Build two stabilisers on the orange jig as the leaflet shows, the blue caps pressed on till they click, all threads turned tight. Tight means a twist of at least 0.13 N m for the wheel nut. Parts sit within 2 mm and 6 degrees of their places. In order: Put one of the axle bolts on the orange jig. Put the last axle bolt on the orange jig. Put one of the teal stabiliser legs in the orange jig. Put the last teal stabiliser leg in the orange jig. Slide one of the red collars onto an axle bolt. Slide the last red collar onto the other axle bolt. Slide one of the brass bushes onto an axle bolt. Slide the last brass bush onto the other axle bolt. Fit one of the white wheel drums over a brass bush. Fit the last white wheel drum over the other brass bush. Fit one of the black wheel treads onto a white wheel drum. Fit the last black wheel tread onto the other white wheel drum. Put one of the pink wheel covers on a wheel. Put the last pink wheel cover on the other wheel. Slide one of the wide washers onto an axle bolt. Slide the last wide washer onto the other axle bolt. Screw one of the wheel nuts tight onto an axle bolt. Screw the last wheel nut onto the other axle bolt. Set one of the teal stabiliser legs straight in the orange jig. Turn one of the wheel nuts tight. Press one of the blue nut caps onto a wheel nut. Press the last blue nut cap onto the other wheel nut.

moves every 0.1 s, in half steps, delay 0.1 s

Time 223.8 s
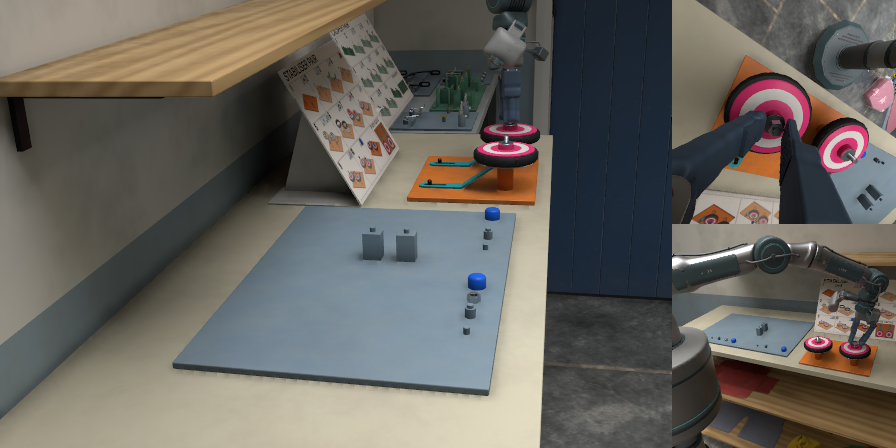C520 R588609685501596474510474404024e625513620

R515498503500372500500
R513496506500372500500
R509496508501376498500
R505496510501382498500
R503496507500400500500
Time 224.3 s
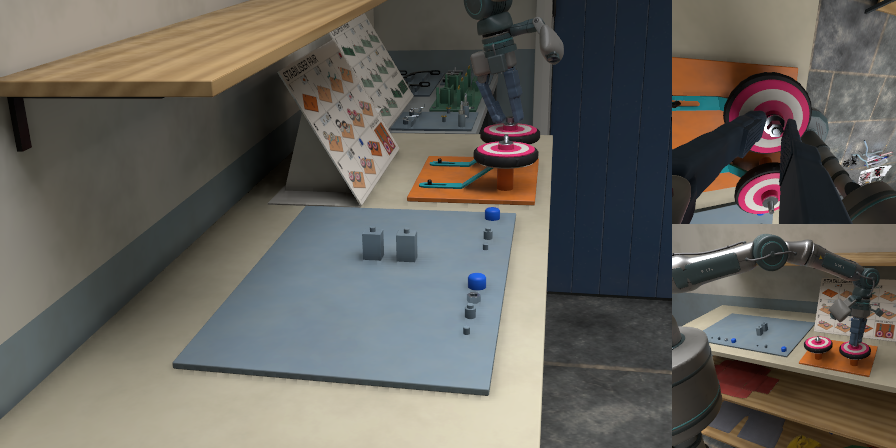C520 R591609687523597488591474466024e618510616

R501498506500426500500
R498496503502454501476
hold
R501496498
R504496498500500500500
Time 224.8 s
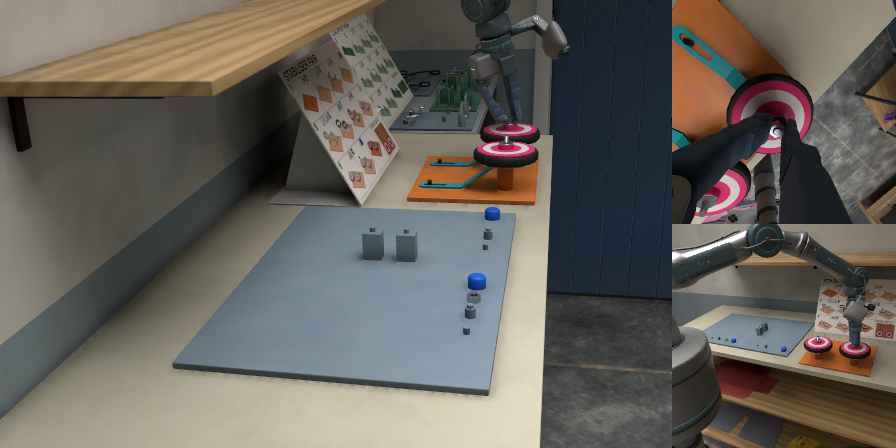C520 R591609688525597503594475521016e617501613

R502496497500514500500
R502496494500542500500
R501496491500574500500
R500496488502602501500
R499496487502620501500
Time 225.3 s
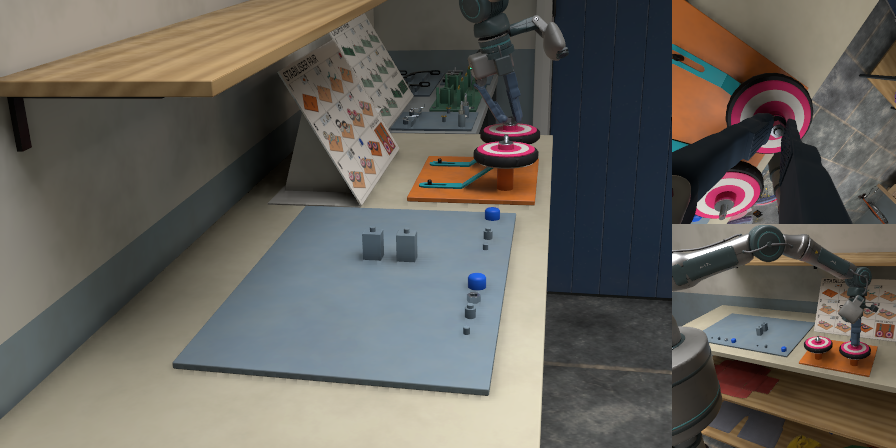C520 R591609688526596498596474504015e617506614

R496496488502628501500
R495496490501628503500
R494496491501628503500
R493496493501628503500
R491496496502628501500
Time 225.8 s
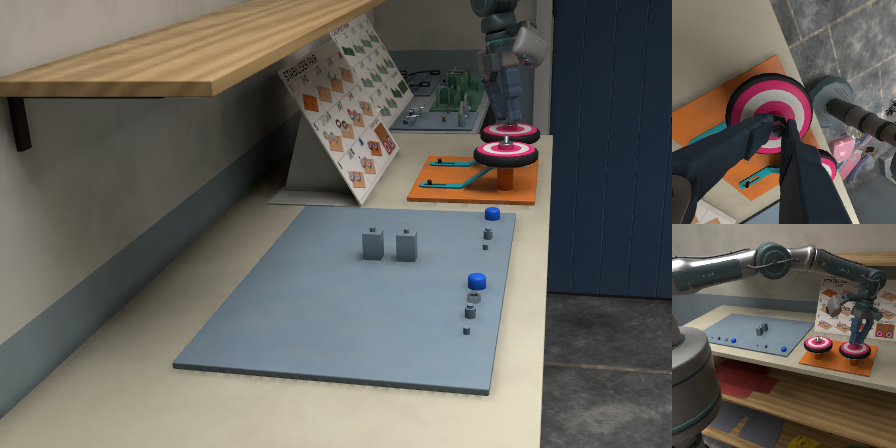C520 R589609685510596475542473413015e622517619

R491496499502628501500
R492498502502626501500
R493498503502626501500
R494498506500628500500
R496498507500628500500
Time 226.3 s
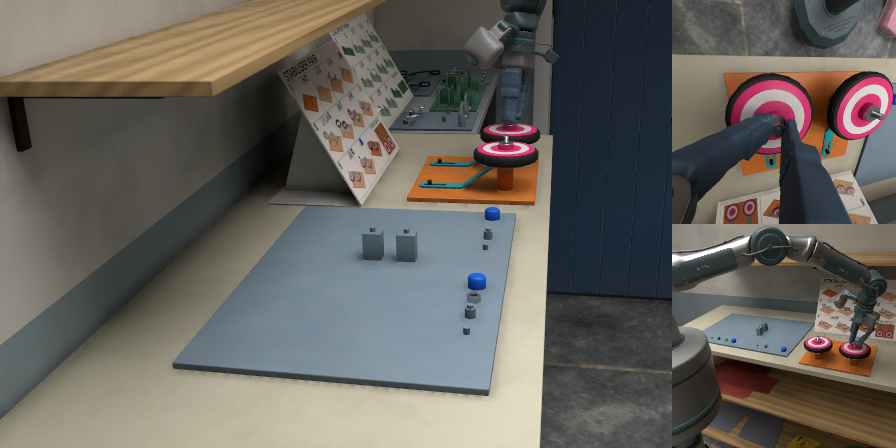C520 R586609686484597480441474423015e629503619

R499498509500628500500
R502498508500626500500
R503496509500624500500
R505496508500618500500
R506496506500610500500
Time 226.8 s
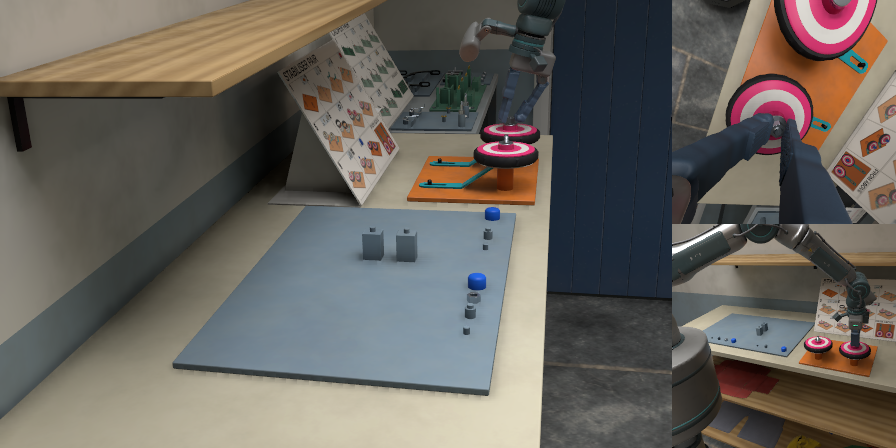C520 R586609688475597502404475508015e631488615

R507496504500602500500
R508496503500598500500
R508496503498594499500
R509496501498594499500
R510496499498598499500
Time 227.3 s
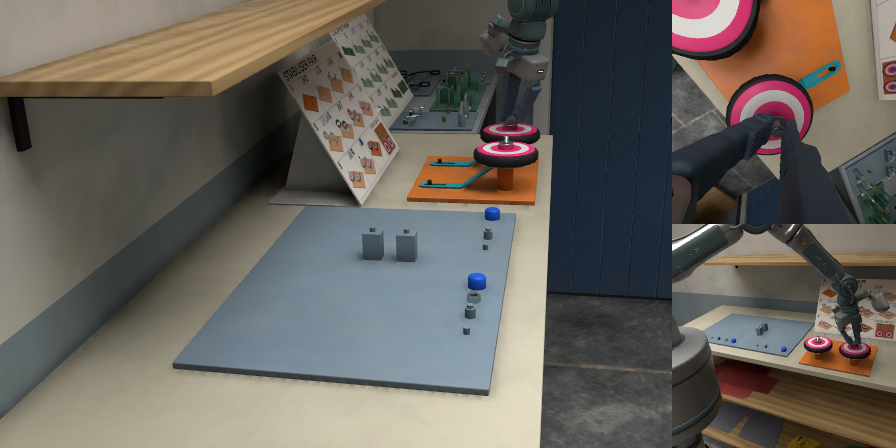C520 R587609690487597521448475582015e626484610

R510496499500600500500
R508496498499584497500
R507496497499560497500
R504496498498532499500
R504496498
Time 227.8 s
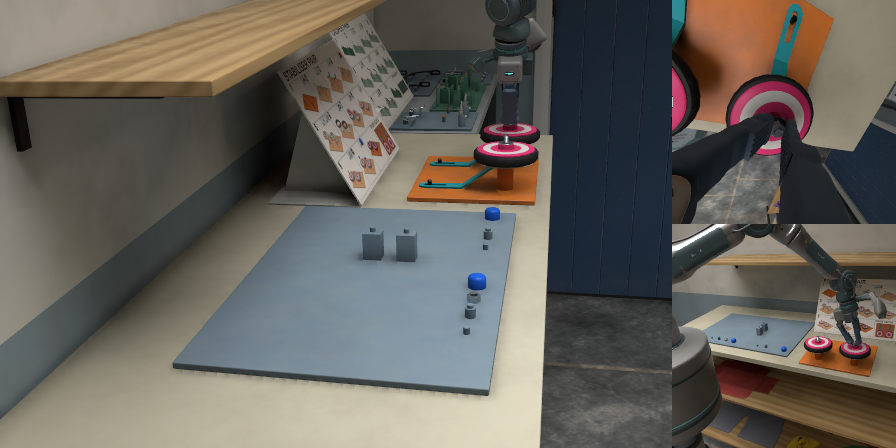C520 R589609690507597524524475594015e621487609

hold
R502496497500500500500
hold
hold
R502496497500500500510
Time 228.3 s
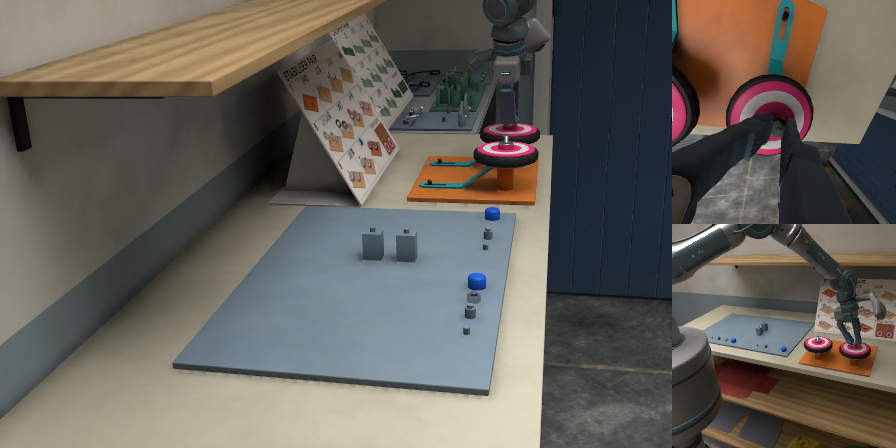C520 R589609690509597523529475592015e620487609

R502496497500500500509
hold
hold
R502498501499488502500
R499498502499460502500
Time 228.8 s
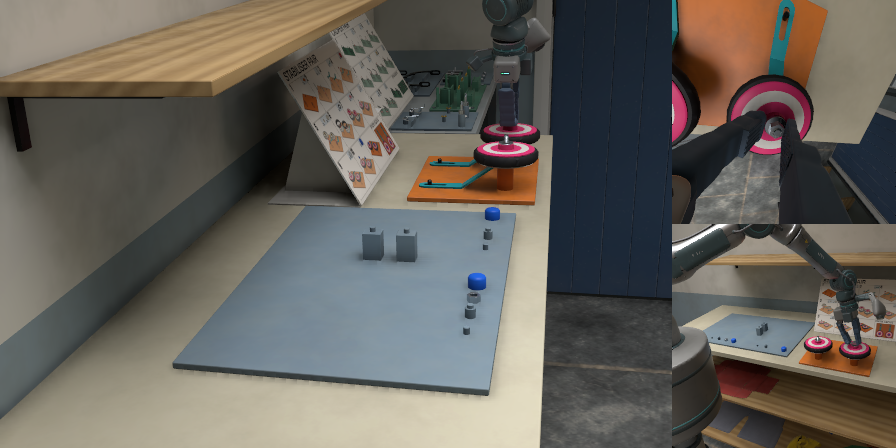C520 R589609690509597523529475592024e620487609

R498496503500430500500
R494496501500412500500
R494496498502406501500
R493496496501402503500
R493496493502400501500
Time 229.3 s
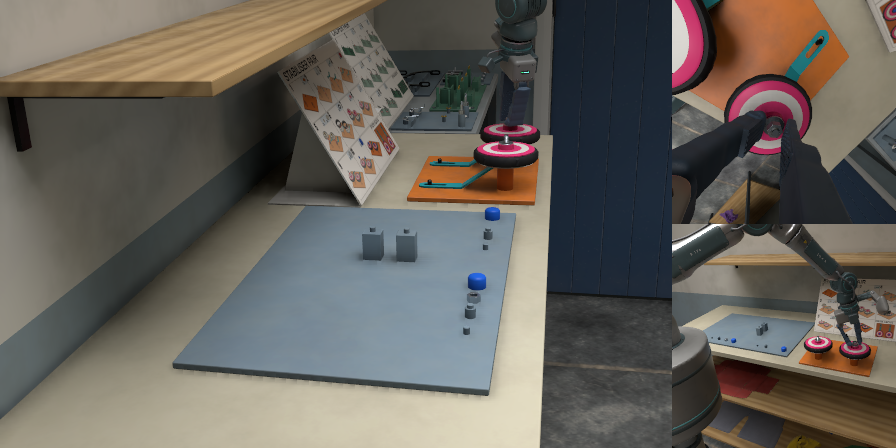C520 R588609691495597523474476594024e624485610

R493498493500400500500
R494498491500398500500
R498498489499394502500
R499496487499386502500
R501498484500378500500
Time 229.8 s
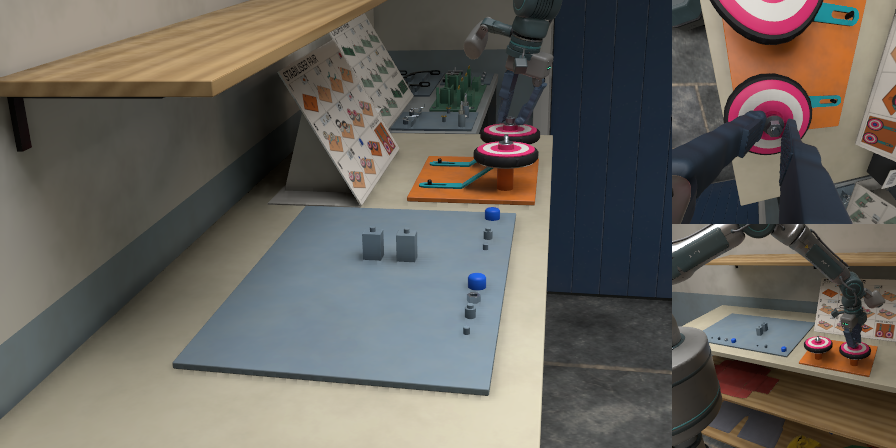C520 R585609689478597511412476541024e629487613

R501498484500372500500
R504498483499370502500
R508496484499372502500
R511496486499372502500
R513496487500372500500
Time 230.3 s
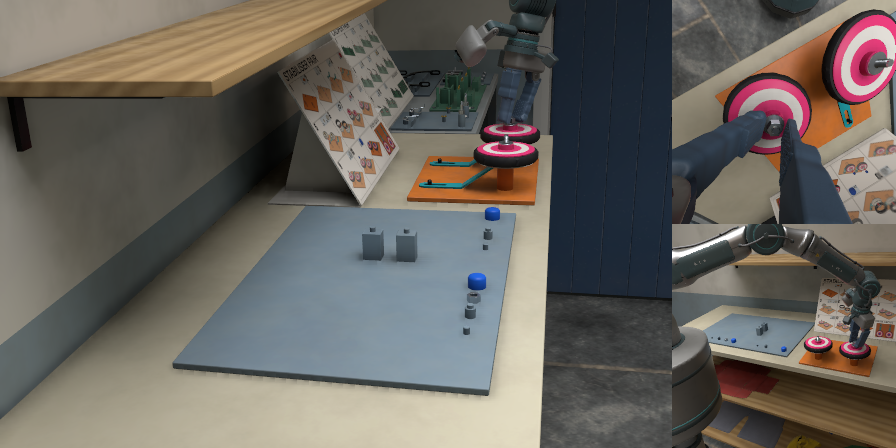C520 R586609686479597485423474441024e630499618

R515498491500372500500
R516498494498374499500
R517498496498374499500
R516498498498372499500
R516496501500372500500
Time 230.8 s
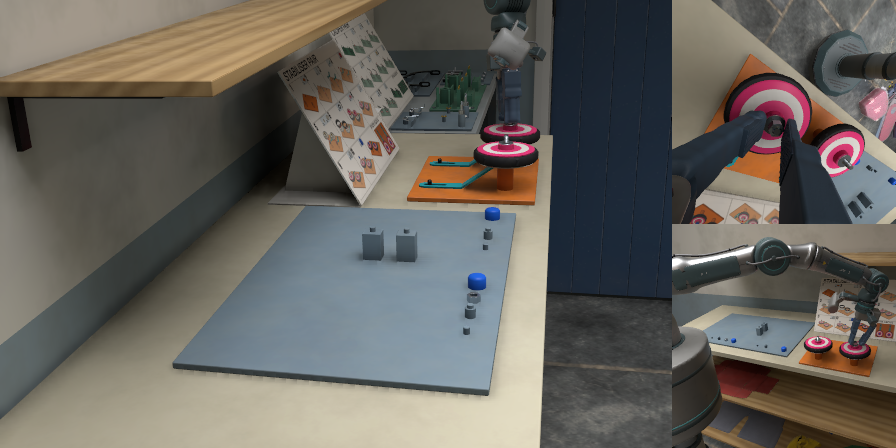C520 R588609685501596474508474404024e624515620

R514496504500372500500
R512494508500374500500
R509498508501378498500
R505496510500388500500
R503496507500410500500
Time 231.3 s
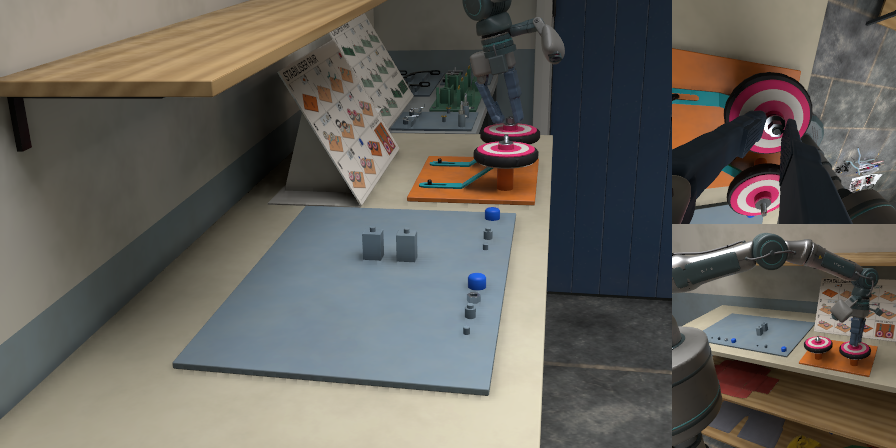C520 R591609687524597490593474474024e618509616

R500496504500436500476
R497498501503466499500
R498496499502488501500
R501496498502498501500
hold
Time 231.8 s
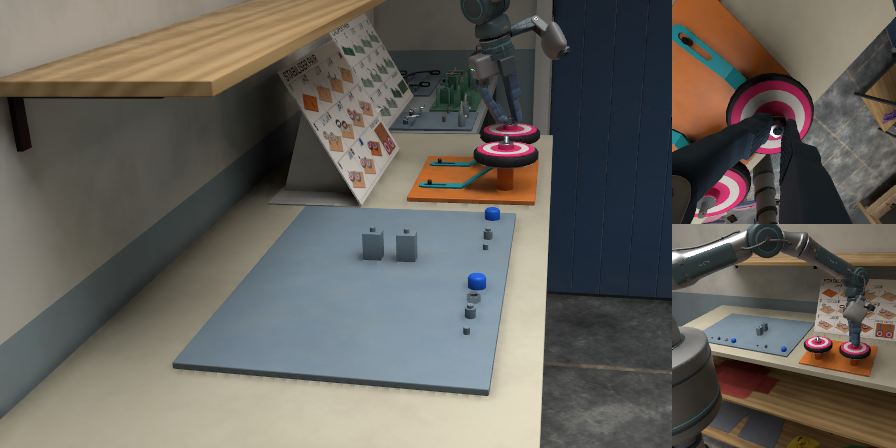C520 R591609688526597503594474521016e617502613

hold
R501496498500502500500
R502496497500524500500
R503496492500554500500
R502496489502588501500
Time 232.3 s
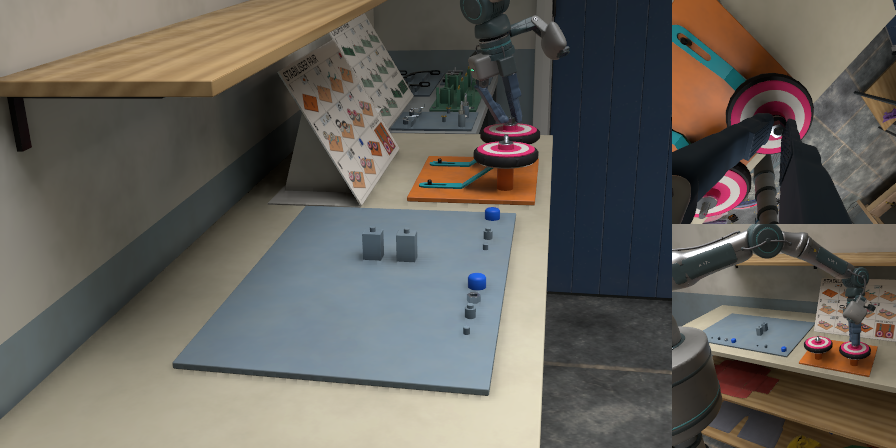C520 R591609688526596502595474516015e617503613

R500496488502612501500
R497496486502624501500
R496496488501628503500
R494496491501628503500
R493496493501628503500
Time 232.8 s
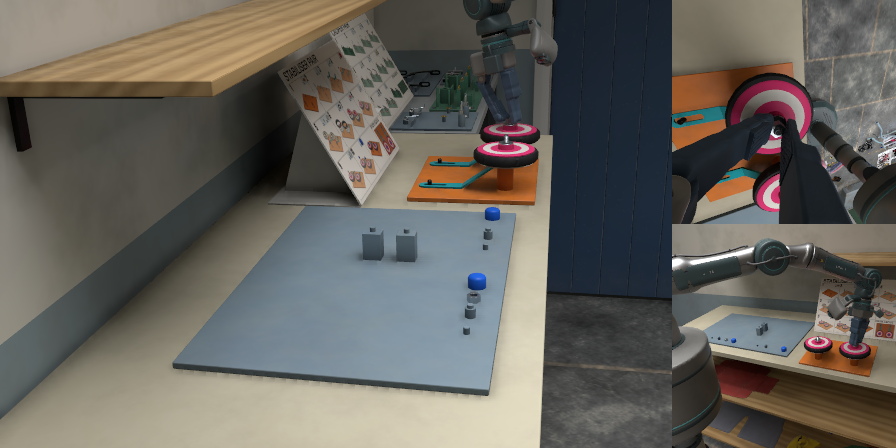C520 R590609686518596481570473433015e620516618

R492496495502628501500
R491498496502628501500
R491498499502626501500
R492498502500626500500
R494498506500628500500
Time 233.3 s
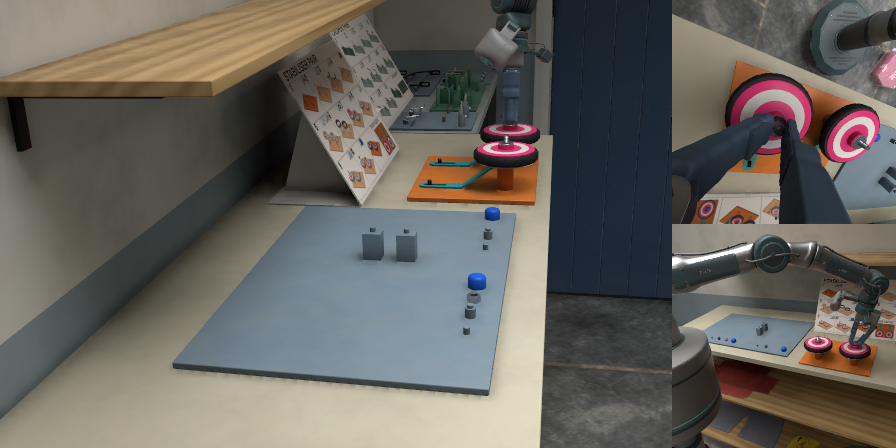C520 R587609685491597475471474408015e627509620

R496498507500628500500
R497498508502628501500
R500498507500626500500
R502498508500626500500
R505498508498622499500
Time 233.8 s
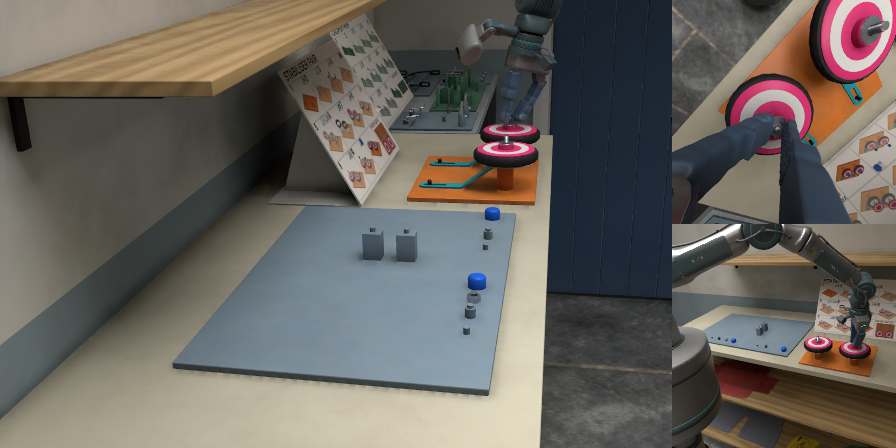C520 R586609688474597496405474485015e631492617

R506498506500614500500
R506496506500606500500
R507496504498600499500
R508496503498596499500
R508496503498594499500
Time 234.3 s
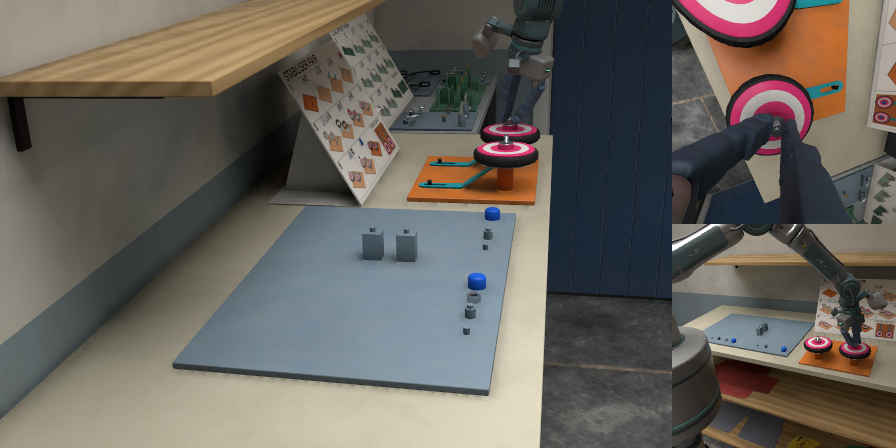C520 R587609690483597518434475571015e628484612

R509496501500596500500
R510496499498600499500
R510496499499594497500
R508496498499574497500
R507496497499548497500
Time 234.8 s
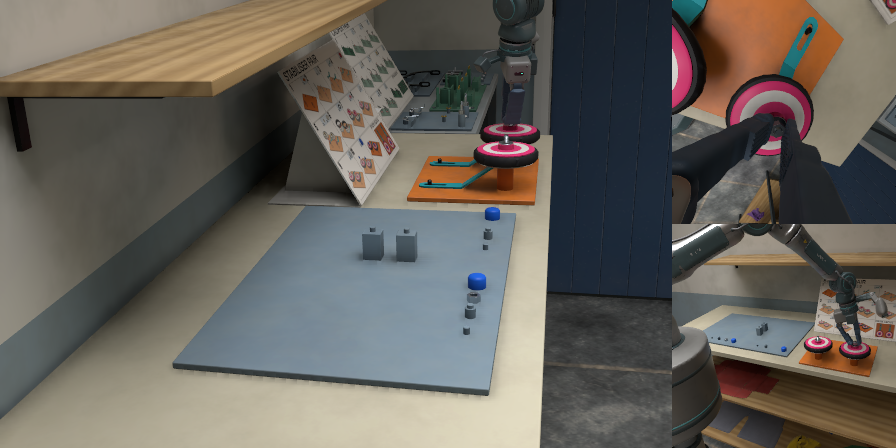C520 R589609690502597524508476597015e622486609

R504496498500524500500
hold
hold
hold
hold
hold
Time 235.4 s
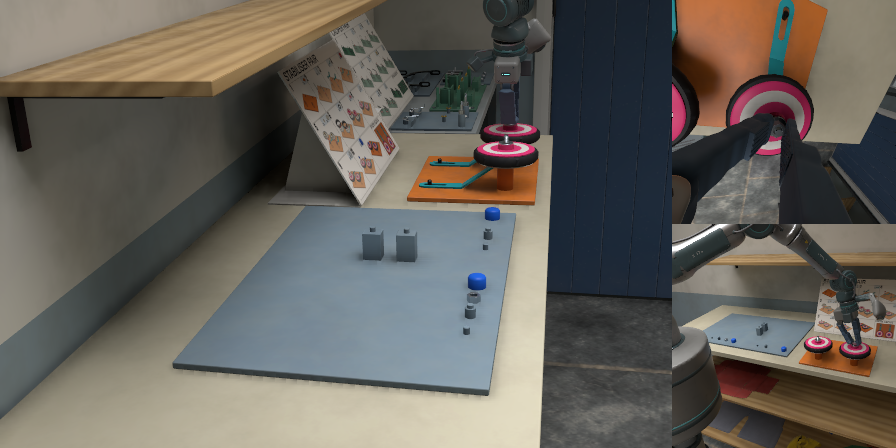C520 R589609690509597523529475592015e620487609

hold
hold
R501496498500500500510
R501496498500500500509
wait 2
R503496499499490502500
R499496502499462502500
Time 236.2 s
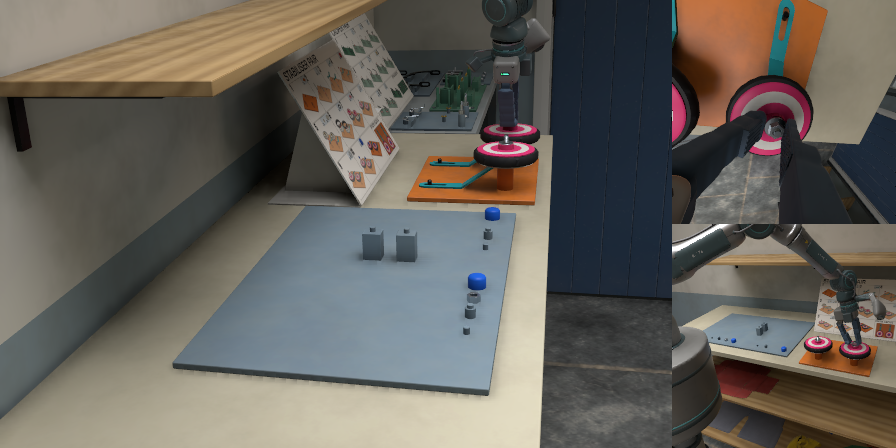C520 R589609690509597523529475592024e620488609

R498496503500434500500
R494496501502414501500
R494498498502406501500
R493496496502402501500
R494498494500400500500
